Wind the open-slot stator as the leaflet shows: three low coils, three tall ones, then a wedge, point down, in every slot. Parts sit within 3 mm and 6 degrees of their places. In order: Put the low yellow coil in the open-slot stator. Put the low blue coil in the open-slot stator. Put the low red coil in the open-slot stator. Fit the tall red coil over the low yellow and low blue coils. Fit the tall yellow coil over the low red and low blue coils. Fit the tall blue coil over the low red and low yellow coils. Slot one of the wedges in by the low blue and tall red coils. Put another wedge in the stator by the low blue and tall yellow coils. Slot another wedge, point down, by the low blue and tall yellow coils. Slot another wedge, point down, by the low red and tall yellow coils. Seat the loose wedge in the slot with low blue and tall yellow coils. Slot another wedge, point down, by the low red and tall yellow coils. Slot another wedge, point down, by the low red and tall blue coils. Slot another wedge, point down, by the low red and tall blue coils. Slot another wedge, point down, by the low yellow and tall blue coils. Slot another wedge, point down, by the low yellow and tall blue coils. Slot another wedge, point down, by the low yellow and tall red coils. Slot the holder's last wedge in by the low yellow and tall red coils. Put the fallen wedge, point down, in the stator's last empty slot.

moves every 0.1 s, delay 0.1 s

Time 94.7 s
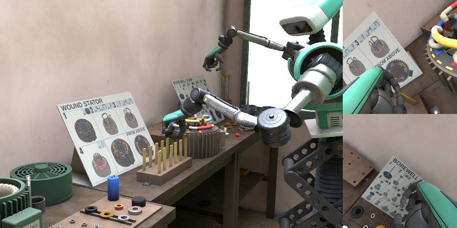C511 R554551798511599494412512545012t518528607i517567607m507543574r490540565l478539559e652524786 L502604647490599506588512454000t518463606i519448607m507457570r490460562l479460556e581574568

Lm500500497r500499497l500500498
L500495500
L500488500m500499498l500499498
L500472500
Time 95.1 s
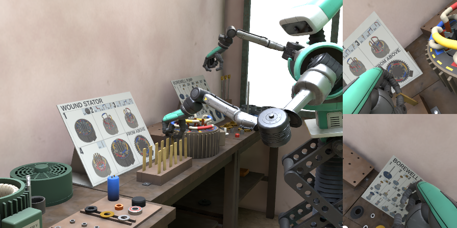C511 R554551798511599494412512545012t518528607i517567607m507543574r490540565l478539559e652524786 L501602647490599506588512454000t518463606i519447608m507456566r490459558l479460553e580574568

L500456500i501504498m500499498r500499499
L500444501
L501440503
L503439512500498500500
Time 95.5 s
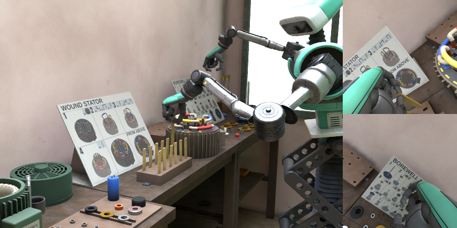C511 R554551798511599494412512545012t518528607i517567607m507543574r490540565l478539559e652524786 L501584647489599506588512454000t518463606i519448608m507455564r490458557l478459552e577569569

L505444523500495499500
L508459540500491499500
L511475553499489500500
L513489561499487500500
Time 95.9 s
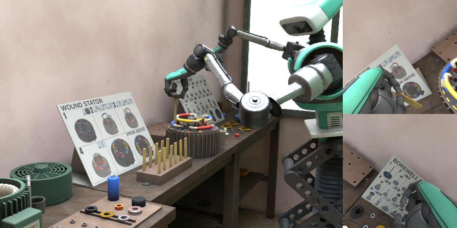C511 R554551798511599494412512545012t518528607i517567607m507543574r490540565l478539559e652524786 L504564659490599505592511462000t518463606i519448608m507455564r490458557l478459552e567562579

L514496563500486500500
L514500562500487501500e490489558
L513500558500488501500e493483552
R501499499 L511504546500490501500e495481538
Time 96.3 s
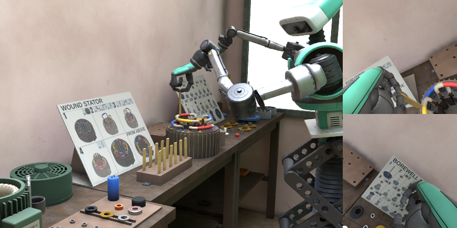C511 R554551798511599494412512545012t518528607i517567607m507543574r490540565l478539559e652524786 L509563684489599502597511480000t518463606i519448608m507455564r490458557l478459552e560559603

L508510532500493501500e497484523
L504522516e499494507
L501529506501499500500e502506498
L500525500e502510495
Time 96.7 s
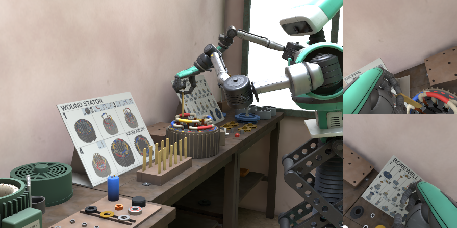C511 R554551798511599494412512545012t518528607i517567607m507543574r490540565l478539559e652524786 L512569696488599500599512488000t518463606i519448608m507455564r490458557l478459552e559553614

L500514499
L500504499500500500500
L500500500
hold
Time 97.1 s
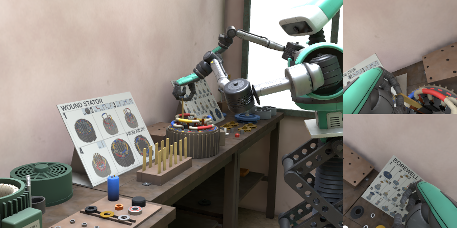C511 R554551798511599494412512545012t518528607i517567607m507543574r490540565l478539559e652524786 L512574696489599501599511489000t518463606i519448608m507455564r490458557l478459552e559555613

hold
L498501501
L496503503499500501500
L494504504
L495504504
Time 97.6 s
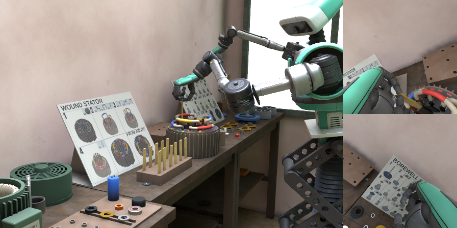C511 R554551798511599494412512545012t518528607i517567607m507543574r490540565l478539559e652524786 L511575697488599501599512489000t518463606i519448608m507455564r490458557l478459552e559555613

L497505502
L499506501
L500507500
L500507500
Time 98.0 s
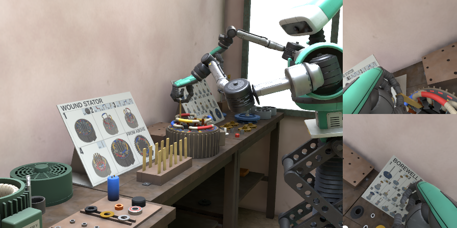C511 R554551798511599494412512545012t518528607i517567607m507543574r490540565l478539559e652524786 L509577698488599500599512489000t518463606i519448608m507455564r490458557l478459552e560556614

L500507500
L500507500
hold
hold
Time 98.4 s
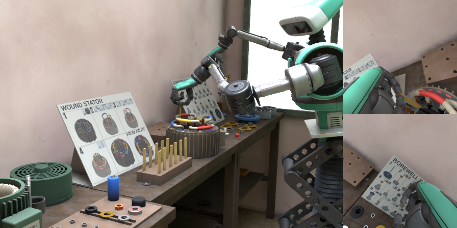C511 R554551798511599494412512545012t518528607i517567607m507543574r490540565l478539559e652524786 L509580698488599500599512489000t518463606i519448608m507455564r490458557l478459552e560557614

hold
L500504499
L500510499
L501517499
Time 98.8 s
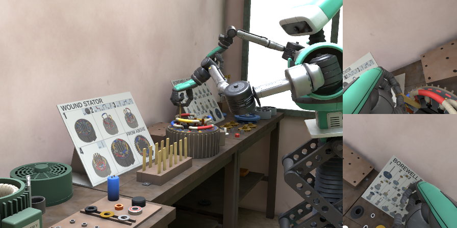C511 R554551798511599494412512545012t518528607i517567607m507543574r490540565l478539559e652524786 L509582698488599500599512489000t518463606i519448608m507455564r490458557l478459552e560558614

L501521500
L500517500
L500508500t500498499i500503498
L500502500t500499500i500501500
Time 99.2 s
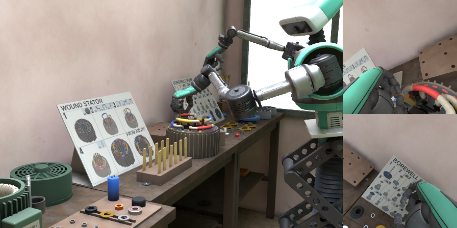C511 R554551798511599494412512545012t518528607i517567607m507543574r490540565l478539559e652524786 L509589698488599500599512489000t518463606i519448608m507455564r490458557l478459552e562561613

L500501500t500501500i500499500
Lt500501500
Lt500502500i500498500
Lt500503500i500497500
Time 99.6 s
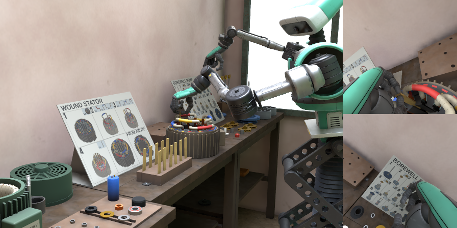C511 R554551798511599494412512545012t518528607i517567607m507543574r490540565l478539559e652524786 L509589698488599500599512489000t517464606i519446608m507455564r490458557l478459552e562561613

Lt500506501i499493500m500500502r500500501l500500501
Li499492500m500501505r500502503
Lt500502500m500500506r500501506l500502505
Lm500500506
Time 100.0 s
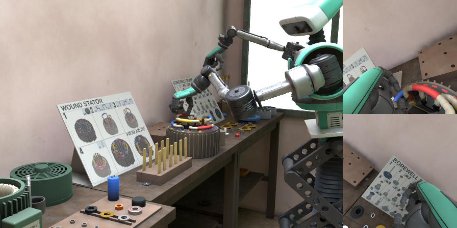C511 R554551798511599494412512545012t518528607i517567607m507543574r490540565l478539559e652524786 L509589698488599500599512489007t517470607i518439608m507456568r490460560l478459553e562561613

L501496498m500501505r500500504l500500503
L501490495l501500502
L501488485500502500500r500500502
L502492471500505500500l500500502e498499467
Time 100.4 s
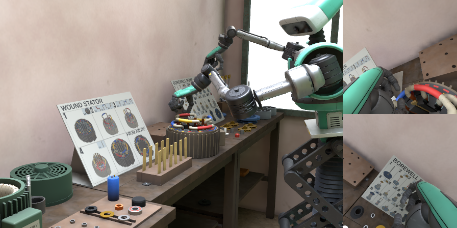C511 R554551798511599494412512545012t518528607i517567607m507543574r490540565l478539559e652524786 L509587696488599500599512488007t517469606i518437608m507457573r490460565l479461558e561561612

L503497456500507500500e501502449
L504498444501509500500l500500501e507503437
L505499436501511499500m499499501e514503430
L505500434500512499500e521498429
